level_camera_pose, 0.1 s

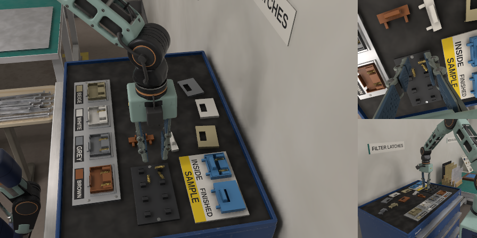R -41 658 616, 1 100 0, 98 -2 17, 32. Camera 716, 2 67 74, 100 -2 0
R490665404501600500598498517032

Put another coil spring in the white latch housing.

R493666401500600500598500517032
